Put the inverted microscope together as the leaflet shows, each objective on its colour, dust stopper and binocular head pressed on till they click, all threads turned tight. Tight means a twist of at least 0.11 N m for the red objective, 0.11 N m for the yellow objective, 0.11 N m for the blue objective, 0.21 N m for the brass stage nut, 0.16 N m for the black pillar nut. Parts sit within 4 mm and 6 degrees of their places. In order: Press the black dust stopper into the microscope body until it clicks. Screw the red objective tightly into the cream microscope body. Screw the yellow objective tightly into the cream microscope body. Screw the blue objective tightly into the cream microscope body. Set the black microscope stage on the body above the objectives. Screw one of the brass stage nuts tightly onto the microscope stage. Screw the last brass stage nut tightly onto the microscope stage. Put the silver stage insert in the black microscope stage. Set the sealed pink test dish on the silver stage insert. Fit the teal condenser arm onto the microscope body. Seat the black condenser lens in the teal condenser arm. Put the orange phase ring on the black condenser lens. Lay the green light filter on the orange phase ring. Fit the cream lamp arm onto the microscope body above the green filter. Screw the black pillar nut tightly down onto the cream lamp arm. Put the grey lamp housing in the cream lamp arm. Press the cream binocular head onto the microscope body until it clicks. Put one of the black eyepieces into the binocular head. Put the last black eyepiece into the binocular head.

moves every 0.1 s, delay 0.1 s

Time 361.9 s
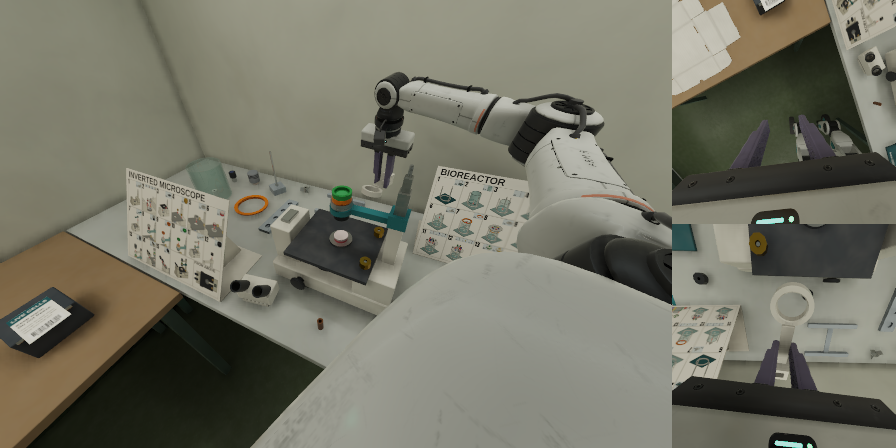C542 R533591397507599514415498553019e581531333 L394555245499600499567501575055e386509174 E456542

R483455477493506504500
R483456478493505504500
R484459480494505503500
R487468484495504502500
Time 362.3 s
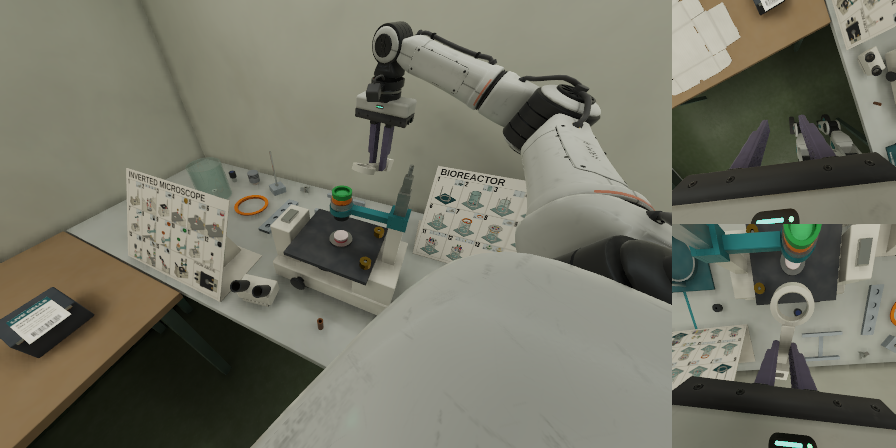C542 R526571387502600504420499560019e577526335 L394555245499600499567501575055e386509174 E456542

R492479489497503501500
R496490495
R499497499
hold
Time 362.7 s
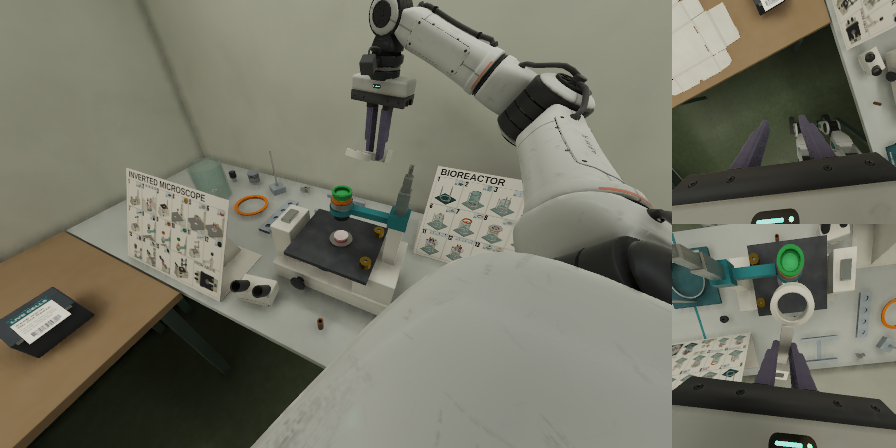C542 R523563383500600500422500563019e574523335 L394555245499600499567501575055e386509173 E456542

hold
B500500504
B501500515
B503500530
R498499499 L499501499 B504500544
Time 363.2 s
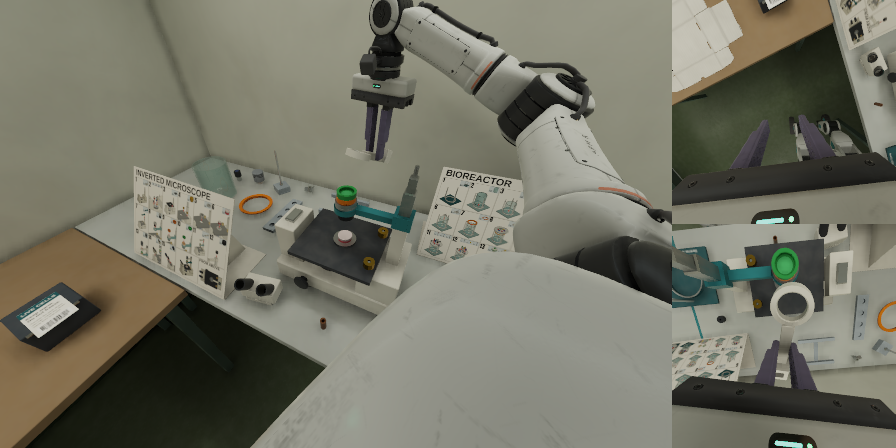C542 R523563383500600500422500563019e575523335 L394555245499600499567501575055e385509175 E456542

B504500556
R498499500 L499500499 B505500564
B505501567
R499500500 L500500499 B505501567
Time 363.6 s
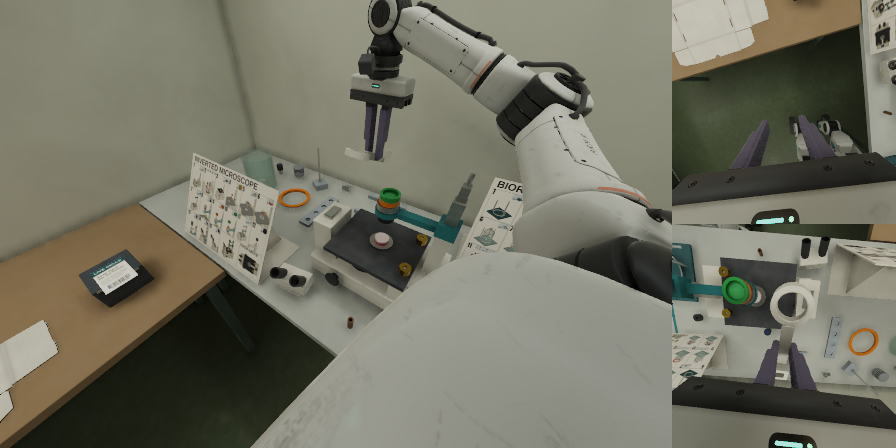C542 R522563383500600500422500563019e573523336 L394555244499600500566501575055e386509173 E456542

L500500499 B505500563
B505500555
R502500501500500501500 B504500543
L501500501 B502500529
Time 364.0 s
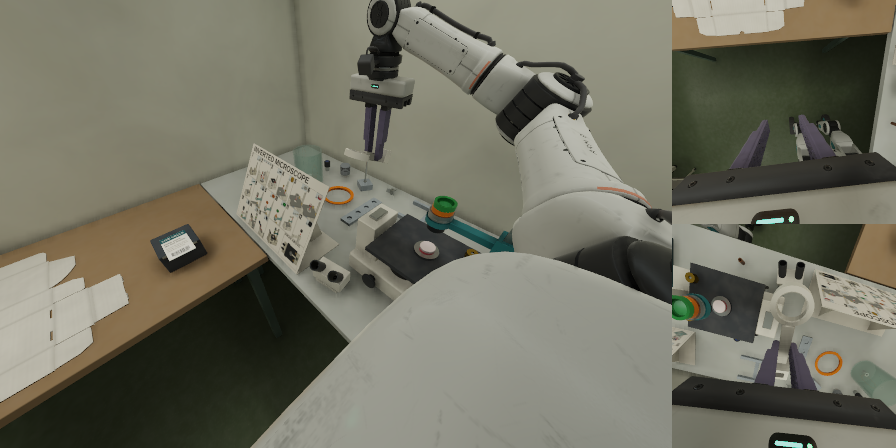C542 R522563383501600500422500563019e576523334 L394555244499600500567501575055e385510175 E456542

B501500514
R503499499 L501499501 B504500503
B513500499
B526500499
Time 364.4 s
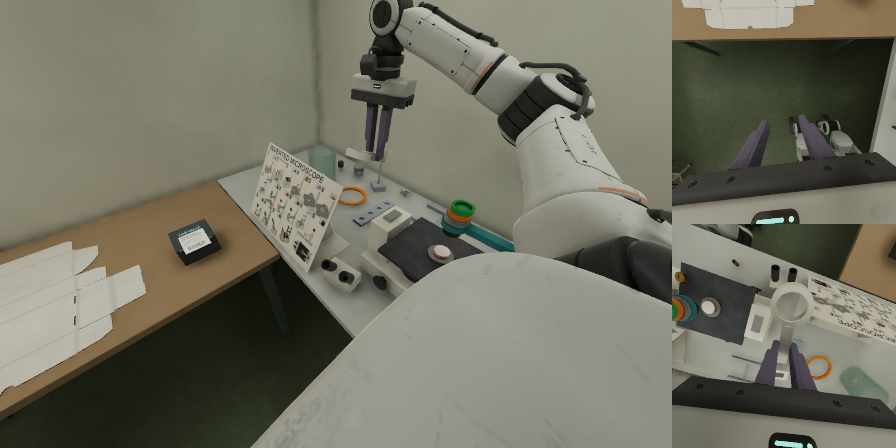C542 R523563383500600501422499563019e574523335 L394555245499600500567501575055e386510173 E456542

R497501502 B538500500
B547500500
B554500500
B559500500
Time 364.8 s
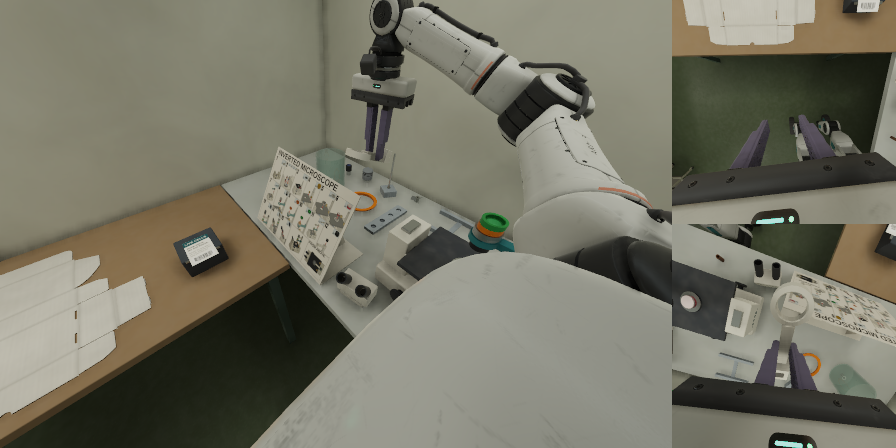C542 R523563383500600500422500563019e574523336 L394555245499600500567501575055e386509174 E456542

B562500500
B563500500
B561500500
B556500500
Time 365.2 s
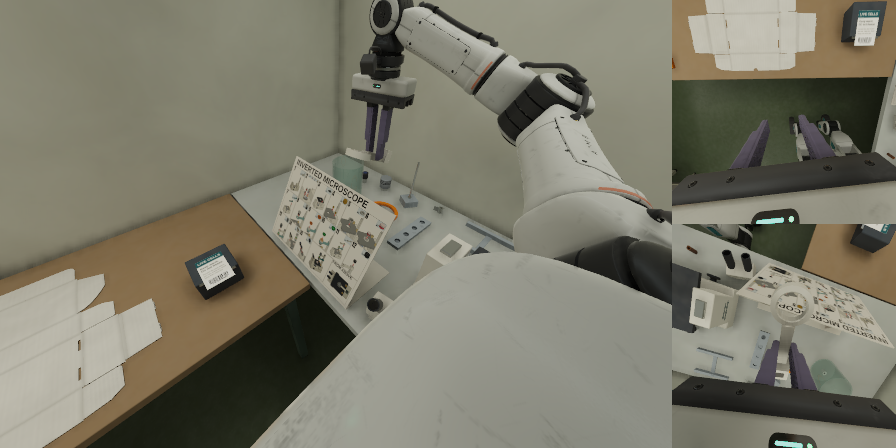C542 R523563383500600500422500563019e577523333 L394555245499600499567501575055e388509171 E456542

B550500500
B541500500
L501500499 B531500500
B520500500
